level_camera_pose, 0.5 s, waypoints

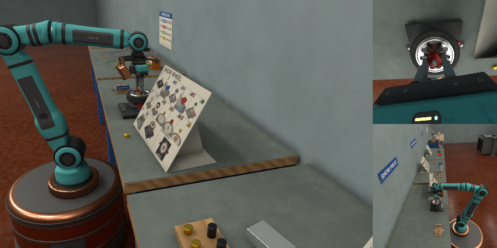R -212 414 1371, 0 100 0, 49 0 -87, 32. Base. Camera 535, 2 40 92, 100 -4 0
R447604593500600500549500413032 B500500500

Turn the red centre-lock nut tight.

R447604593500600500549500413043
